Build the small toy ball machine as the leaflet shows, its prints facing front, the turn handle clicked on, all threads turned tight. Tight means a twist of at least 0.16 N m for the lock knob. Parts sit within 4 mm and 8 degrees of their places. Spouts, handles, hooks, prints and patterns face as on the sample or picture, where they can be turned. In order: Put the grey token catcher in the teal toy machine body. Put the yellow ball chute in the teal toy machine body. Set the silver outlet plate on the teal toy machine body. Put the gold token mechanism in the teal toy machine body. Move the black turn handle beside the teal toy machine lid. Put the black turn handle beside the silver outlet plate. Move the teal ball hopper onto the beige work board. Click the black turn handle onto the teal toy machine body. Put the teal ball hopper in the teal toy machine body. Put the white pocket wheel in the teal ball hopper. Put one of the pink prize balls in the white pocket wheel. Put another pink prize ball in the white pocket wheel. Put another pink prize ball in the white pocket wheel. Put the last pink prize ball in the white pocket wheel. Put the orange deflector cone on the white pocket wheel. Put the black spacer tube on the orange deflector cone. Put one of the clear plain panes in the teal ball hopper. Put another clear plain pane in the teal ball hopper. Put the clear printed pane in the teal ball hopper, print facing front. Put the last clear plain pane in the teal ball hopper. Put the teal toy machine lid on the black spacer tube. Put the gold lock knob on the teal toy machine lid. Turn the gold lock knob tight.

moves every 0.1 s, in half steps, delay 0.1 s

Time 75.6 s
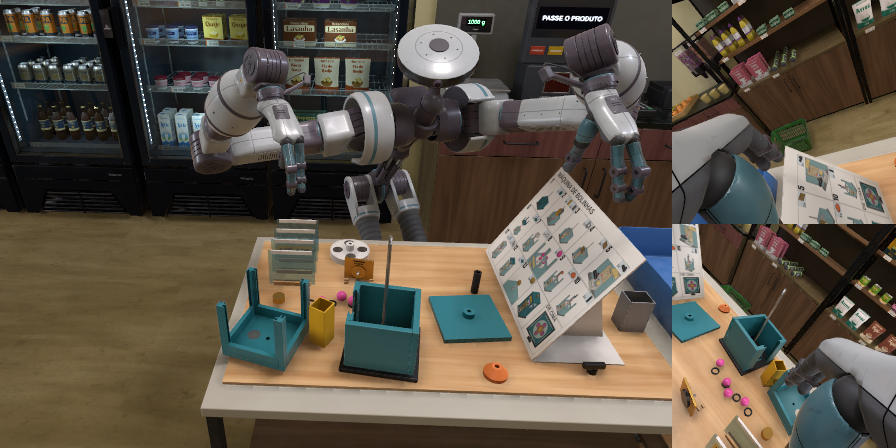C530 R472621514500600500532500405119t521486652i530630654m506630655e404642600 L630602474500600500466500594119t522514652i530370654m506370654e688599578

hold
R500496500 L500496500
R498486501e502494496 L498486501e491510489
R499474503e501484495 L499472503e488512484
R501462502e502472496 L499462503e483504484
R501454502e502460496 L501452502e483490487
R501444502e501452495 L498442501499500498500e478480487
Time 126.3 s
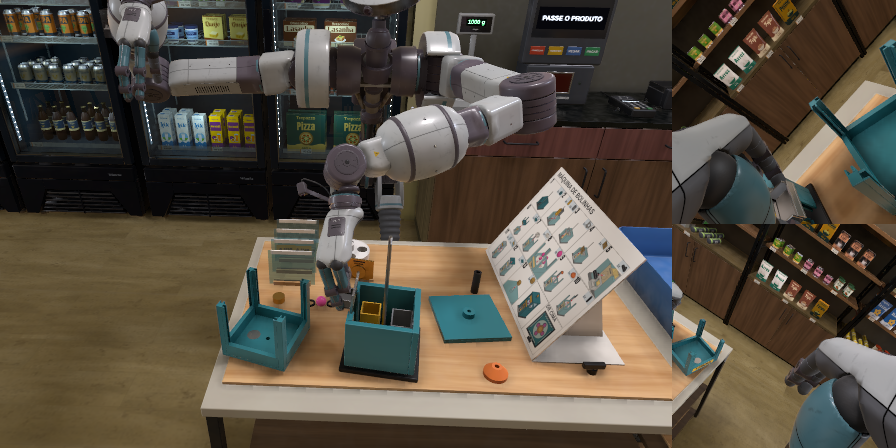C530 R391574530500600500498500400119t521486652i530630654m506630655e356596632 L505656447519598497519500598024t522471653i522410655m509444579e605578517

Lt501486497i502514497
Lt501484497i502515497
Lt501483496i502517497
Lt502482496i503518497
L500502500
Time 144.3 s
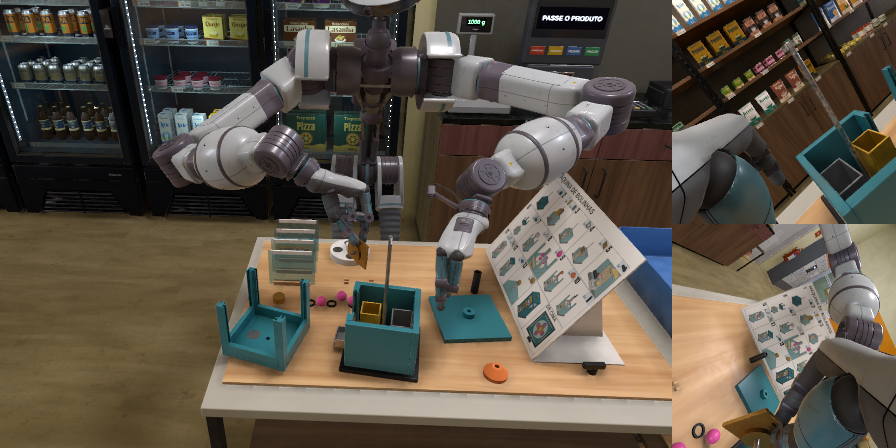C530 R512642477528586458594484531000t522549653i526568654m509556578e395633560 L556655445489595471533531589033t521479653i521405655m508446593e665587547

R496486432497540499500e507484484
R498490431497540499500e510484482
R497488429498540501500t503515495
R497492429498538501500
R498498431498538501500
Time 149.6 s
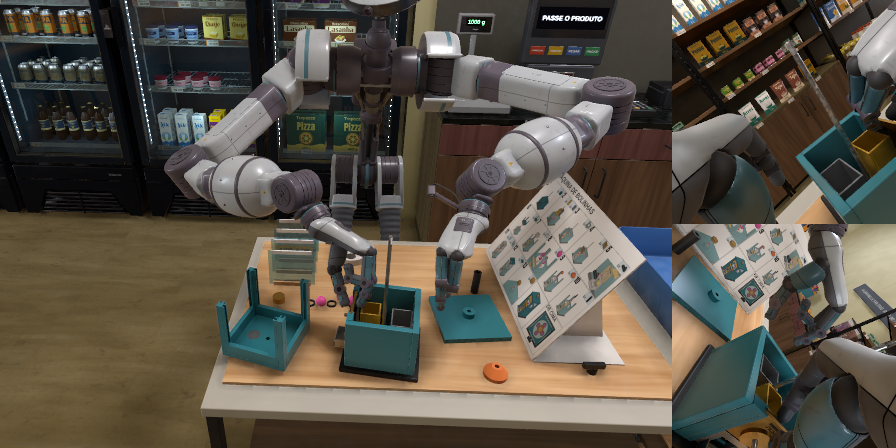C530 R509659446502584446593479470004t521541653i524576655m509555587e402639557 L556655445489595471533531589033t521479653i521405655m508446593e665587548

Rm500500503
Rm500500503
hold
Rm500500502
Rm500500502
R500492500
R500484500
R500476500
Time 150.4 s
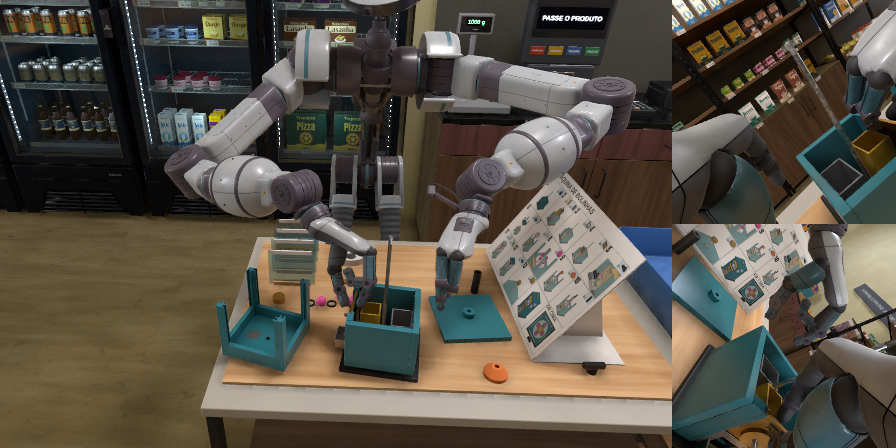C530 R509659446502584446593479470004t522541653i524575655m509555593e402639556 L556655445489595471533531589033t521479653i521405655m508446593e665587548

R500474500
R500480500
hold
hold
hold
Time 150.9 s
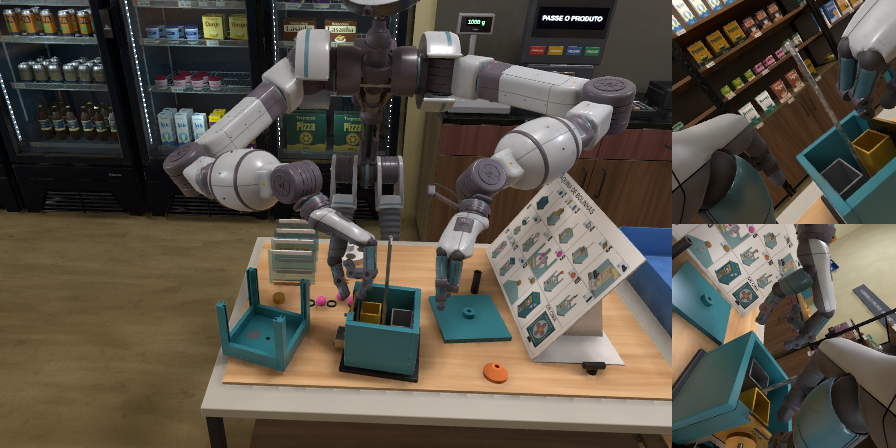C530 R509654446502584446593479470004t522541653i524575655m509555593e402637555 L556655445489595471533531589033t521479653i521405655m508446593e665587548

Le495490496
R500500500 Le495470496
Le488454491
Le486442492
Le483440492
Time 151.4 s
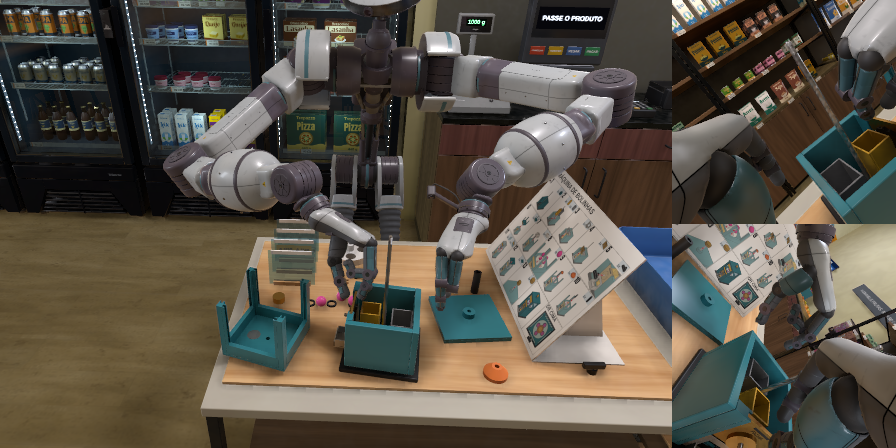C530 R509654446502584446593479470004t522541653i524575655m509555593e402638555 L556655445489595471533531589033t521479653i521405655m508446593e664582547

L500500500e480442491
Le478444490
Le476438491
Re498500501 L500500500e471440492
Le471444492
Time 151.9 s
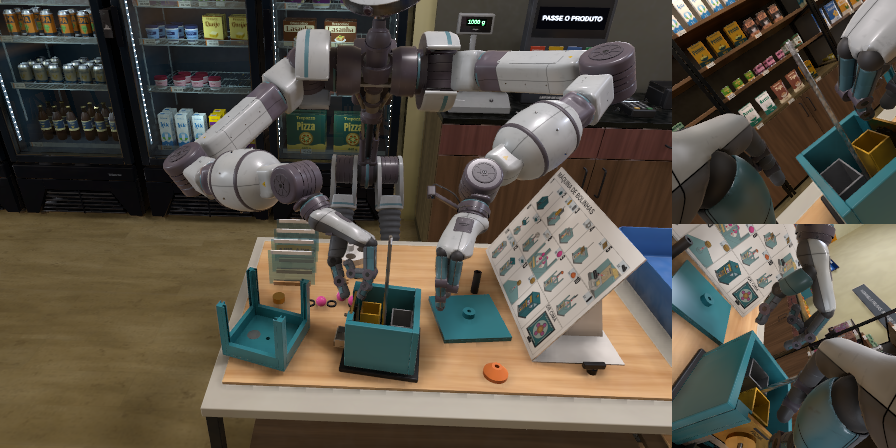C530 R509654446502584446593479470004t522541653i524575655m509555593e402638555 L556655445489595471533531589033t521479653i521405655m508446593e657564544

Le470444493
hold
Le486478497
hold
hold
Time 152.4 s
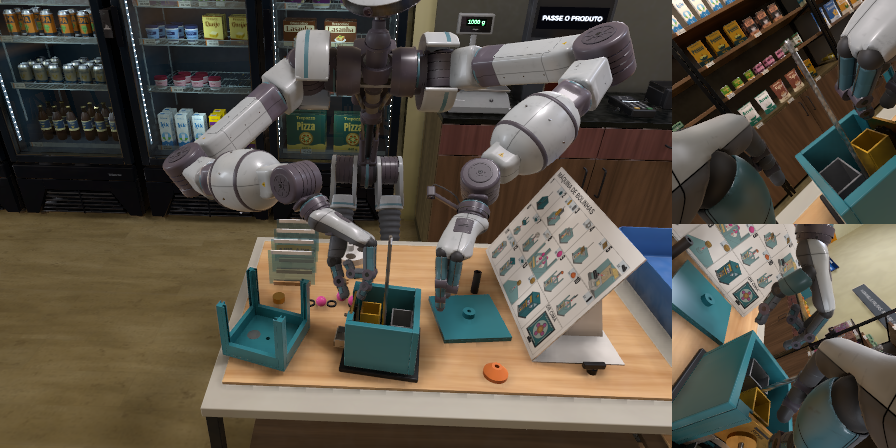C530 R509654446502584446593479470004t522541653i524575655m509555593e402637555 L556654444489595471533531589033t521479653i521405655m508446593e653556543

hold
hold
R493494492507498500500 L502500487501492497500t500503500i500497500e496510493
R485488483514494501500 L505500474502484496500t500505500i500496500e492522486
R477478474523490503500 L506500459504476495500i500496500e482526478
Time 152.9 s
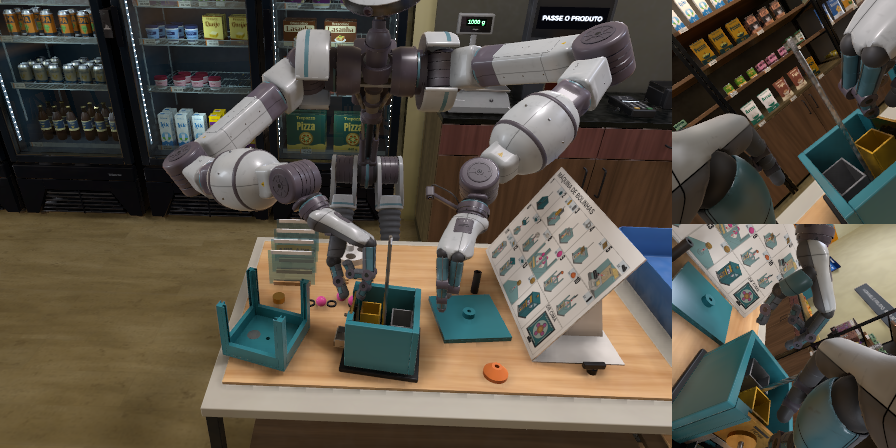C530 R508653445503587450594480471004t522541653i524575655m509555593e403635554 L557654442492595471529530591036t521481653i521403655m508446593e652558542

R472478470528486504500 L508504448504470495500e472532470
R469472465533484504500 L510502440503466493500e469536468
R468470463535484504500 L515504437503464493500e460532466
R468474463536484506500 L520510441506462494500
R470466462535486507500 L525502438504462495500
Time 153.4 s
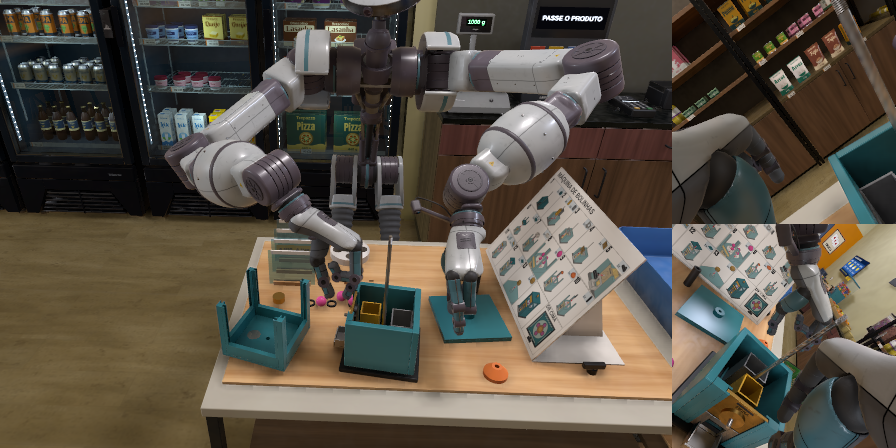C530 R501648439504597474597490479004t522541653i524575655m509555593e408627544 L560656429503597474505525597040t521484653i521401655m508445593e646565535

R473476467530486507500 L531508444506462494500
R478478471526488508500 L535510446506462494500e444506469
R482482478520492506500 L541510452506462494500e445506470
R486488485515494505500 L548510459506462494500e456510478
L553512468506462494500e464512482
